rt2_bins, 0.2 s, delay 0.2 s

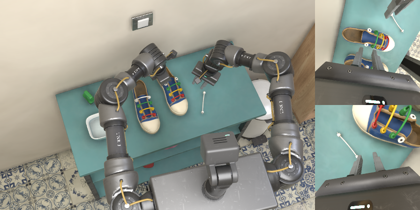R 600 -164 879, -1 24 -97, 66 73 18, 31. L 626 -8 953, 6 -24 -97, -97 -25 0, 26. Base. Camera -175 261 2674, 37 -11 -92, -23 -97 3

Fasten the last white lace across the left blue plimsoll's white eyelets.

0 124 121 123 115 127 146 183 128 128 128 129 128 128 194 128 128 128
